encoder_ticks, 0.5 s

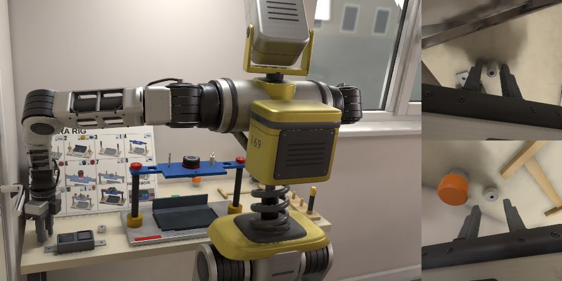R joints 69 31 -100 40 -66 50 123, 594 -283 49, 20 28 -94, -82 57 0, 40. L joints 74 76 -122 78 -83 43 -120, 331 528 19, 0 0 -100, 87 -50 0, 31. Torso joints 478. Base. Camera -772 477 668, 88 -36 -30, -35 -93 8
2836,2404,906,2499,1292,2621,3449,40,2892,2909,658,2931,1109,2536,684,31,478,0,0,2048

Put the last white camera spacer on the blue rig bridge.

2836,2404,906,2499,1292,2621,3449,40,2892,2909,658,2933,1107,2536,685,8,478,0,0,2048
